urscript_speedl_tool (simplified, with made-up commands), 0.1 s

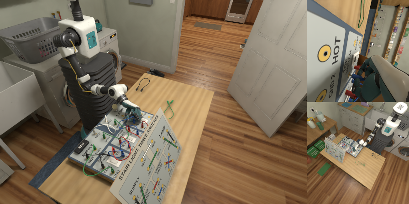R -93 765 654, 8 54 -84, 100 0 10, 1, tips 18 36 106, 18 58 107, 6 46 62, -10 43 55, -22 42 50. Base. Camera 830, 2 67 74, 100 -3 0

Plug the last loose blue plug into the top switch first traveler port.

speedl(in_tool([0.021, -0.003, 0.012, 0.00, 0.00, 0.00]), a=5)
rq_move(255)
set_thumb([-0.006, 0.029, -0.010])
set_index([0.004, -0.025, -0.018])
set_middle([0.000, 0.000, 0.000])
set_ring([0.000, 0.000, 0.000])
set_little([0.000, 0.000, 0.000])
set_base([0.000, 0.000, 0.00])
